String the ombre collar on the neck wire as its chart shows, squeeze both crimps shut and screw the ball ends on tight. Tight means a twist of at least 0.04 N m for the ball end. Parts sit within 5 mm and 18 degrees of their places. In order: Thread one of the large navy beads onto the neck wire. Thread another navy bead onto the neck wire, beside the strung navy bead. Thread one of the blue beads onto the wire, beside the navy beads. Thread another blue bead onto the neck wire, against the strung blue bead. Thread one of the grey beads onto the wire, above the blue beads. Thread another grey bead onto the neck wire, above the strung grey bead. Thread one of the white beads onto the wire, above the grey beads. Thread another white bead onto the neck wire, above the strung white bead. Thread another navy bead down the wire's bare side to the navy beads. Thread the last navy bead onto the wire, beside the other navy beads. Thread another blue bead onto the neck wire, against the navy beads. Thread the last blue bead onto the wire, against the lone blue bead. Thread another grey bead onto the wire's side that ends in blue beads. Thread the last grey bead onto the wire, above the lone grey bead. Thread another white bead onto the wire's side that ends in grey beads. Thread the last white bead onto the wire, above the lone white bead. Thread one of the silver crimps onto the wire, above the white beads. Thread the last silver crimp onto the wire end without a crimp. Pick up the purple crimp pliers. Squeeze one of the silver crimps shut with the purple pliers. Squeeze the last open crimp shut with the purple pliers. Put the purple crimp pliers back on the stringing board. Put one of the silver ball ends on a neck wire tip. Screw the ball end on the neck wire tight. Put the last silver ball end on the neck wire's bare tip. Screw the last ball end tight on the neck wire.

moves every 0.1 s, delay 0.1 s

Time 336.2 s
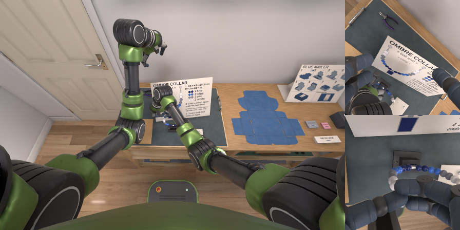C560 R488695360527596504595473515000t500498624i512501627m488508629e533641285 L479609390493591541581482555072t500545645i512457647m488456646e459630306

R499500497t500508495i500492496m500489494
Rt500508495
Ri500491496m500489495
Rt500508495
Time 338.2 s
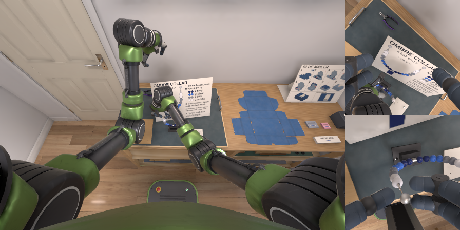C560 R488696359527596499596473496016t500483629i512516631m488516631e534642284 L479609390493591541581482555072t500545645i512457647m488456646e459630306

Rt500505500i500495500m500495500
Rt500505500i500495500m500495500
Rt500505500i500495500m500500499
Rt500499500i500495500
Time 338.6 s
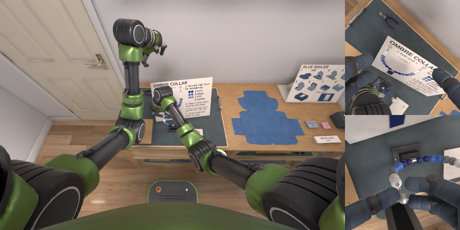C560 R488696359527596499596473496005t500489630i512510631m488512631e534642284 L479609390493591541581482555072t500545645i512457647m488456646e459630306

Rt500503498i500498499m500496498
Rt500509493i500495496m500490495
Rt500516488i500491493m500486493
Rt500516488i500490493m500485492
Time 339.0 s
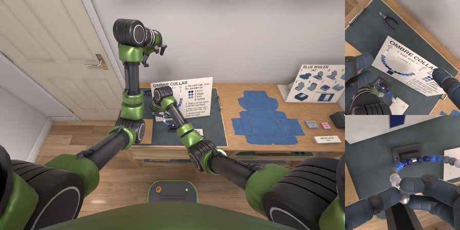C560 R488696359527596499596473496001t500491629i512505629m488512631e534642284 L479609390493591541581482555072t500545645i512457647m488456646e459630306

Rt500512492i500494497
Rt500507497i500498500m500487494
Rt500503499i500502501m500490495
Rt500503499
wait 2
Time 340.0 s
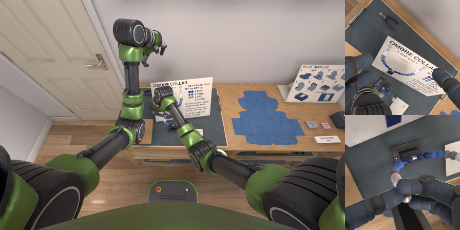C560 R488696359526596495595474484000t500493628i512503627m488513631e534642284 L479609390493591541581482555072t500545645i512457647m488456646e459630306

R502500499501531500500
R502499499501526500500
R501499498501516500500t500505498i500499500m500489494
R501499498500507500500
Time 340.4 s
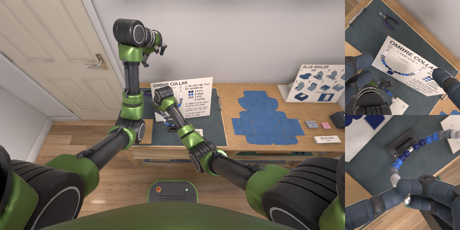C560 R489696359523596487583474451000t500492628i512503627m488513631e534642283 L479609390493591541581482555072t500545645i512457647m488456646e459630306

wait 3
Rt500502499m500494497
Rt500499500m500499500
Rt500498500i500502500m500501500
Rt500497500i500503500m500503499
Rt500497500i500505500m500504499
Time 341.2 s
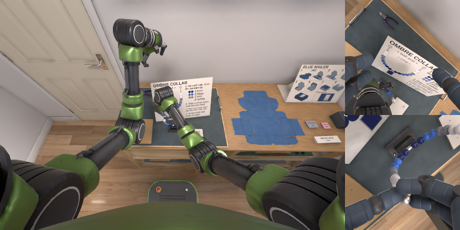C560 R489695359522596486581474448000t500491629i512503628m488514632e534642283 L479609390493591541581482555072t500545645i512457647m488456646e459630306

Rt500493500i500510501m500506499
Ri500509502m500503499
Rt500496501i500507503m500499500
Ri500504502m500497500
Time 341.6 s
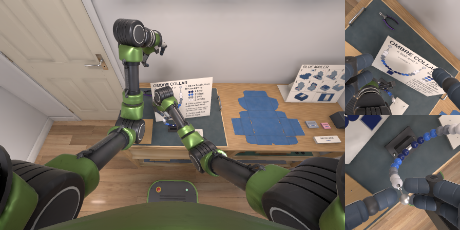C560 R489696359522596486581473448013t500485629i512511628m488519631e534642283 L479609390493591541581482555072t500545645i512457647m488456646e459630306

hold
Ri500502500
hold
Ri500501500
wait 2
R500500498500492500500
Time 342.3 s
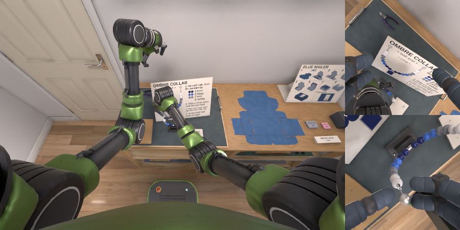C560 R489696359522596486581473448015t500483630i512516630m488516631e534642283 L479609390493591541581482555072t500545645i512457647m488456646e459630306

R499500498500483500500
R499500498500472500500
R498499499500466500500
R498499499500467500500
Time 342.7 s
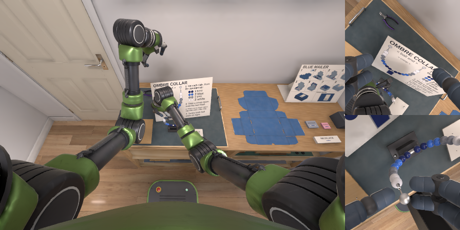C560 R488696359525596492591473469015t500483630i512516630m488516631e534642283 L479609390493591541581482555072t500545645i512457647m488456646e459630306

R498499499500473500500
R499499499500483501500
R500499499
hold
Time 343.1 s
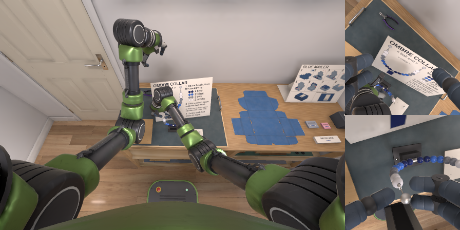C560 R488696359526596500596474498015t500483630i512516630m488516631e534642284 L479609390493591541581482555072t500545645i512457647m488456646e459630306

hold
hold
Rt500505500i500495500m500495500
hold
Rt500505500m500495500
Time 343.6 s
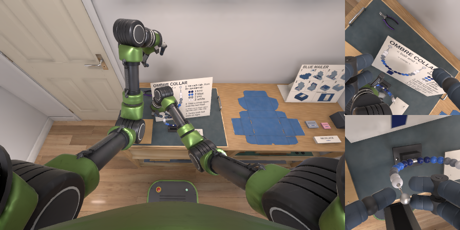C560 R488696359526597500597474499011t500486630i512514630m488514631e534642284 L479609390493591541581482555072t500545645i512457647m488456646e459630306

Rt500505500i500495500m500499500
Rt500501500i500495500
Ri500495500
Ri500495500
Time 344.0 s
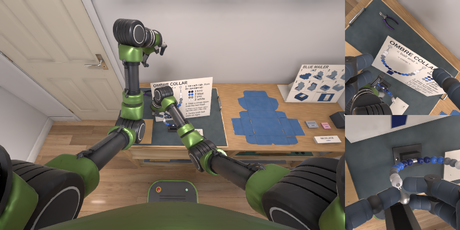C560 R488696359526597500597474499004t500489630i512508630m488513631e534642284 L479609390493591541581482555072t500545645i512457647m488456646e459630306

Rt500509494i500496497m500493496
Rt500516489i500492494m500487493
Rt500520484i500489491m500483489
Rt500516488
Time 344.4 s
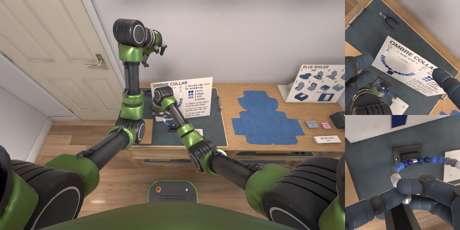C560 R488696359526597500597474499000t500494627i512502627m488513631e534642284 L479609390493591541581482555072t500545645i512457647m488456646e459630306

Rt500513491i500493496m500482489
Rt500510495i500495498m500483490
Rt500506498i500498500m500486492
Rt500503500i500501501m500489494
hold
R502500499500504500500t500505498i500499499m500488493
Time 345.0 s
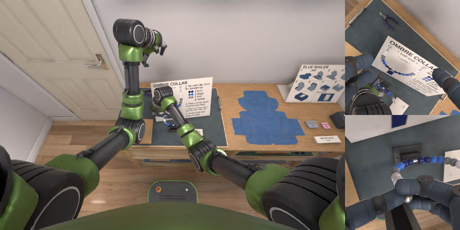C560 R488696359526597500597474499000t500494627i512502627m488513631e534642284 L479609390493591541581482555072t500545645i512457647m488456646e459630306

R502500500500512499500t500508496i500497498m500486492
R503500500500521499500t500509494i500495497m500484490
R503500500500530500500t500511493i500494496m500483489
R503500499500532500500t500513492i500493496m500481488
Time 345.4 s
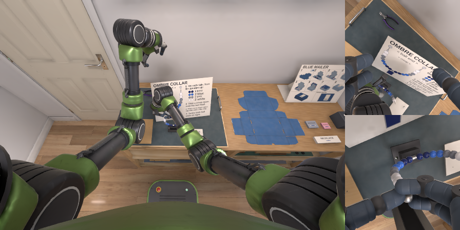C560 R488696359527596495595473482000t500494627i512501627m488513631e534642284 L479609390493591541581482555072t500545645i512457647m488456646e459630306

R503500499500530500500t500514491i500493495m500480487
R503500499500521500500
R504500499500512500500t500515488i500491495m500491496
R504500499m500493498
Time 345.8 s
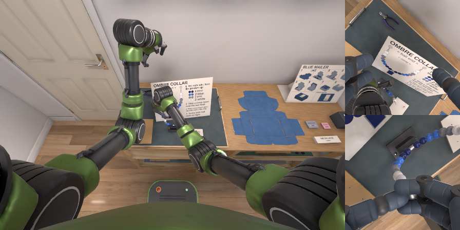C560 R488696359523596486584473452000t500498626i512500626m488500624e534642284 L479609390493591541581482555072t500545645i512457647m488456646e460630306

Ri500490495
Rt500514489
Rm500493497
Rt500512491i500492495m500495498
Rt500502497i500502500m500504502
Rt500490502i500512503m500513505
Rt500486503i500515503m500516505
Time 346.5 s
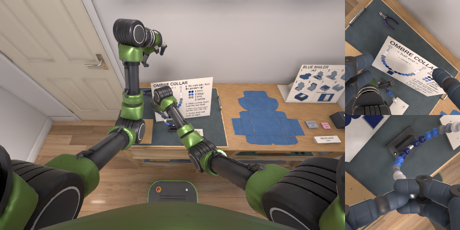C560 R488695359523596486582473450000t500497626i512501627m488500625e534642284 L479609390493591541581482555072t500545645i512457647m488456646e460630306

Rt500487504m500516506
Ri500511503m500517506
Ri500509503m500516506
Ri500507502m500515506
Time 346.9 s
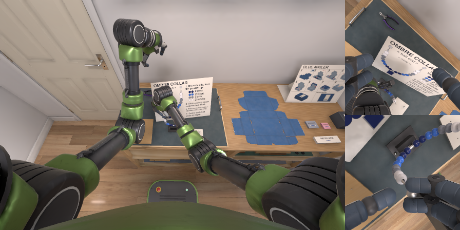C560 R488695359523596486582473450010t500484629i512513629m488509627e534642284 L479609390493591541581482555072t500545645i512457647m488456646e460630306

Ri500503502m500513506
Ri500499500m500500501
R500499498i500497500m500495499
Ri500497499m500494498
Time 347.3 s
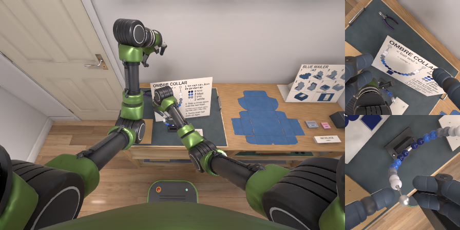C560 R489696359523596486582473450021t500483630i512519632m488523633e534642283 L478609390493591541581482555072t500545645i512457647m488456646e459630306

Rm500496498
hold
hold
hold
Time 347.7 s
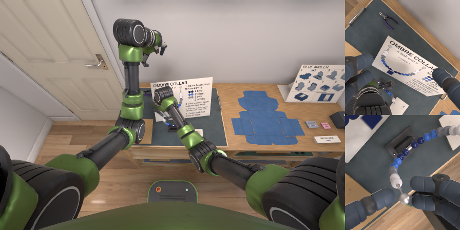C560 R489696359523596486583473450016t500483630i512516631m488517631e534642283 L479609390493591541581482555072t500545645i512457647m488456646e459630306

R500499499501490500500
R499499499501479500500
R498499498500466500500
R498499498500458500500
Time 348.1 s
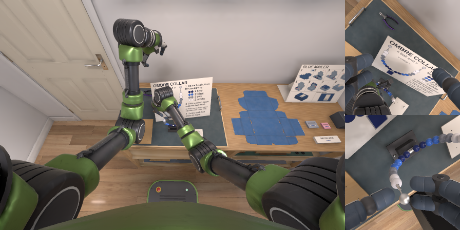C560 R489696359525596491589473464016t500483630i512516631m488516630e534642283 L479609390493591541581482555072t500545645i512457647m488456646e459630306

R499499498500454501500
R499499499500452501500
R499499499499452500500
R498499498500452500500
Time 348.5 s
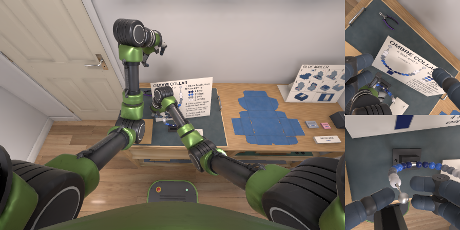C560 R488696359526596506594473519016t500483630i512516631m488516630e534642284 L479609390493591541581482555072t500545645i512457647m488456646e459630306

R498499497500452500500
R499500497500453500500
R499500497499459500500
R500499498499467500500
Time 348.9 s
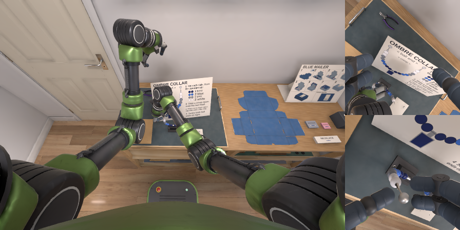C560 R487696359519596520567473569016t500483630i512516631m488516630e533641285 L479609390493591541581482555072t500545645i512457647m488456646e459630306

R500499498499480500500
hold
R500499499500498500500
hold
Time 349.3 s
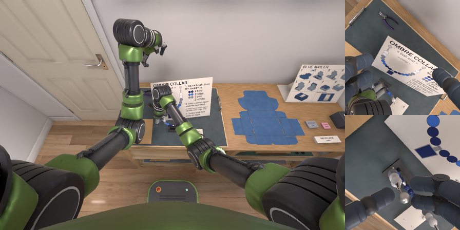C560 R487696358513596523549474583016t500483630i512516631m488516630e533640286 L479609390493591541581482555072t500545645i512457647m488456646e459630306

hold
R501500499
hold
hold
R501500499
hold
hold
R501499499
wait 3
R500500499t500504500i500496500m500496500
Rt500505500i500495500m500495500
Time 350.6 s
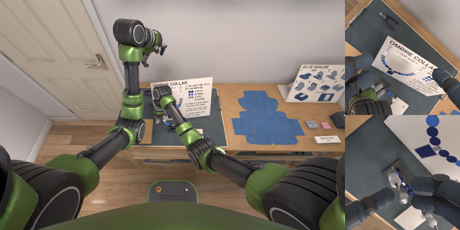C560 R487696359513596523549474583016t500483630i512516631m488516630e533640286 L479609390493591541581482555072t500545645i512457647m488456646e459630306

Rt500505500i500495500m500495500
Rt500505500i500495500m500495500
Rt500505500i500495500m500495500
Rt500500499i500495500m500500499
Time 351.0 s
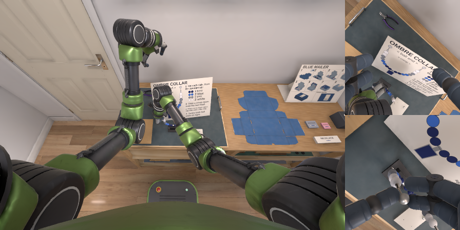C560 R487696359513596523549474583005t500489630i512510631m488511631e533640286 L479609390493591541581482555072t500545645i512457647m488456646e459630306

Rt500499499i500495500m500501499
Rt500509494i500495497m500493496
Rt500517489i500491493m500487493
Rt500520485i500488491m500482490
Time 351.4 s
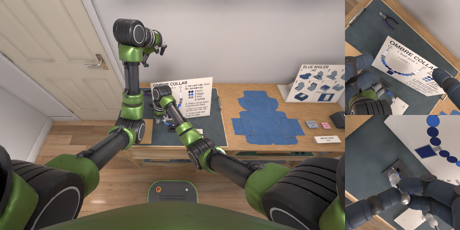C560 R487696359513596523549474583000t500491628i512504629m488511630e533640286 L479609390493591541581482555072t500545645i512457647m488456646e459630306

Rt500517487
Rt500516488m500483490
R499494502t500514490i500493496m500488492
Ri500492496m500490494
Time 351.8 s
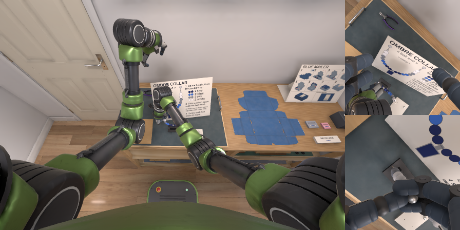C560 R487697358514596523549474583000t500498625i512499625m488500626e533641285 L479609390493591541581482555072t500545645i512457647m488456646e459630306

Rt500514490
Rt500514489i500491495
Ri500491495m500495498
Rt500509493i500495498m500499500
Rt500497500i500506502m500509504
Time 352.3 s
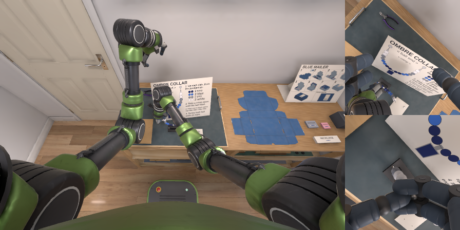C560 R487696359513596523549473583000t500499625i512499626m488496625e533641286 L479609390493591541581482555072t500545645i512457647m488456646e459630307

Rt500486504i500515504m500518506
Rt500485504i500515504m500519506
Ri500514504
Ri500511503m500517506
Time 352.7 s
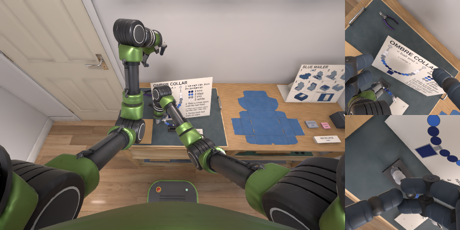C560 R487696359513596523549473583001t500488628i512508628m488504626e533641286 L479609391493591541581482555072t500545645i512457647m488456646e459630307

Ri500510503m500516506
Ri500509503m500517506
Ri500503501m500514505
Ri500499500m500501500
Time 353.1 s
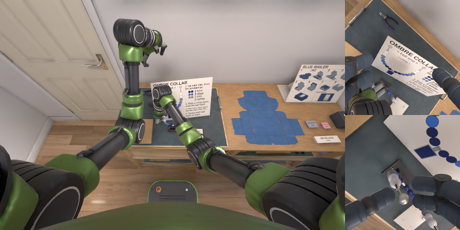C560 R487696359513596523549473583019t500483630i512519631m488520632e532640286 L479609390493591541581482555072t500545645i512457647m488456646e459630306

Ri500497500m500495499
hold
Rm500496499
hold
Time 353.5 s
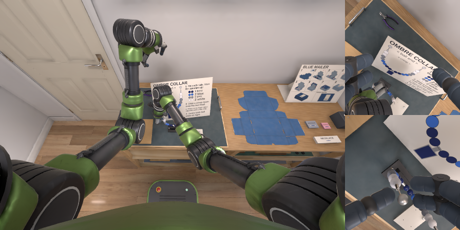C560 R487696359513596523549473583016t500483630i512516631m488518631e533640286 L479609390493591541581482555072t500545645i512457647m488456646e459630306

hold
hold
hold
hold
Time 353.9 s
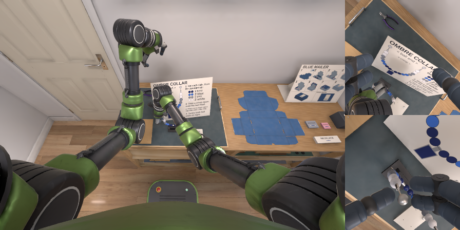C560 R487696359513596523549474583016t500483630i512516631m488516631e532640286 L479609390493591541581482555072t500545645i512457647m488456646e459630306

R500498498
hold
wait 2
R499499499
R499499498
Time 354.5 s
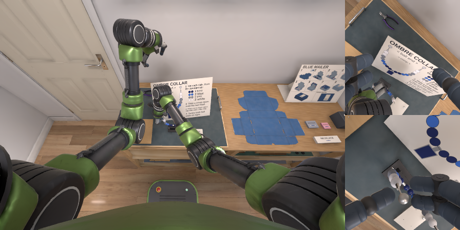C560 R487696359513596523549474583016t500483630i512516631m488516631e532640286 L479609390493591541581482555072t500545645i512457647m488456646e459630306

hold
R500499498
hold
hold
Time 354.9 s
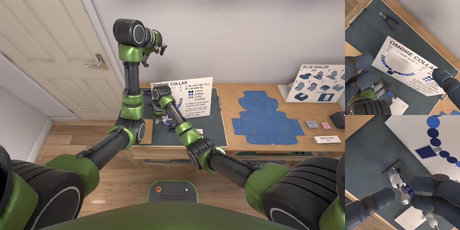C560 R486696359513596523549474583016t500483630i512516631m488516631e532640286 L479609390493591541581482555072t500545645i512457647m488456646e459630306

hold
Rt500504500i500495500m500496500
Rt500505500m500495500
Rt500505500i500495500m500495500
Rt500505500i500495500m500495500
Rt500505500i500495500m500500499
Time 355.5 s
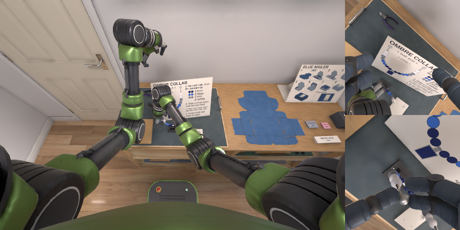C560 R486696359513596523549474583006t500488630i512511631m488512631e532640286 L479609390493591541581482555072t500545645i512457647m488456646e459630306

Rt500499500i500494500
Rt500504497i500498498m500495498
Rt500511492i500493495m500488495
Rt500518486i500489491m500484491
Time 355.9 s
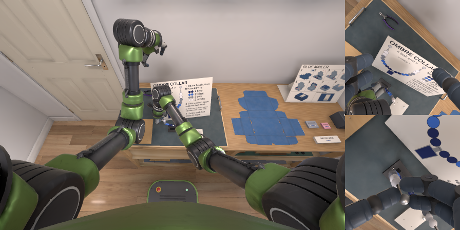C560 R486696359513596523549474583002t500490629i512505630m488512631e532640286 L479609390493591541581482555072t500545645i512457647m488456646e459630306

Rt500518485i500489492m500482489
Rt500515489m500481489
Rt500512492i500494497m500483491
Rt500509495i500496499m500486493
Rt500511493i500495498m500484491
Rt500512491i500493496m500483490
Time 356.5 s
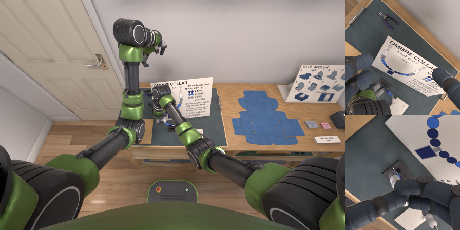C560 R486695359513596523549473583000t500496625i512501626m488512631e532640286 L479609390493591541581482555072t500545645i512457647m488456646e459630306

Rt500513490i500492495m500482489
R502500499500502500500t500514490
R502500499500512500500m500481489
R502500499500524500500
R502500499500533500500
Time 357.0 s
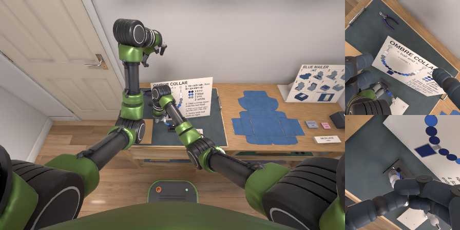C560 R487695359515596522556473579000t500497625i512500626m488512631e532640286 L479609390493591541581482555072t500545645i512457647m488456646e459630306

R502501499500534500500
R501501498500524500500t500510493i500490495m500485491
hold
hold
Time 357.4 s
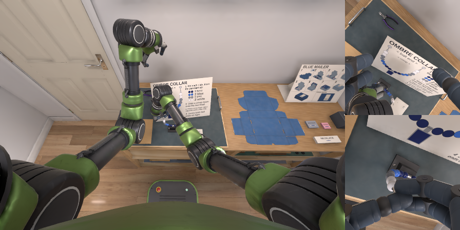C560 R487695359522596515579473555000t500501623i512501626m488505629e532640285 L478609390493591541581482555072t500545645i512457647m488456646e459630306

hold
Rt500510492i500489494m500486491
hold
Rt500506496i500493497m500490494
Rt500494502i500504501m500500498
Rt500484505i500514503m500509501
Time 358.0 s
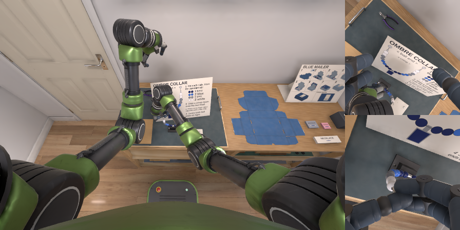C560 R487695359522596515580473554000t500501624i512501627m488505629e533641285 L479609390493591541581482555072t500545645i512457647m488456646e459630306

Rt500482505i500515503m500511501
Rt500482507
Rt500485506
Rt500495502
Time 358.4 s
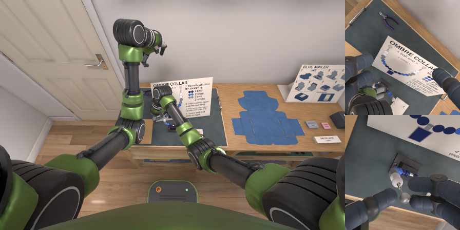C560 R487695359523596514580473554014t500484629i512515630m488515630e533641286 L479609390493591541581482555072t500545645i512457647m488456646e459630306

Rt500501500
hold
hold
hold
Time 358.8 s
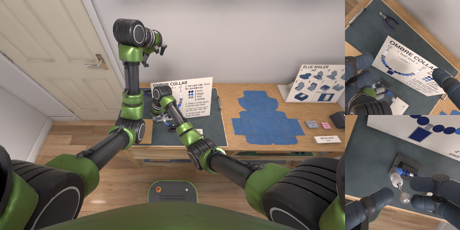C560 R487696359522596515580473554017t500482630i512516630m488516630e533641285 L479609390493591541581482555072t500545645i512457647m488456646e459630306

hold
Rt500505499i500495500m500495500
hold
Rt500505500i500495500m500495500
Rt500505500i500495500m500495500
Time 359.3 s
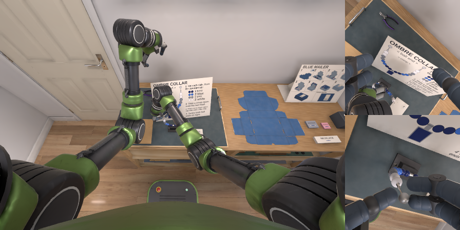C560 R487695359522596515580473554009t500487629i512512630m488513631e533641285 L479609390493591541581482555072t500545645i512457647m488456646e459630306

Rt500505500i500495500m500501500
Rt500499500i500495500m500501500
Ri500495500
Rt500506496i500497498m500493497
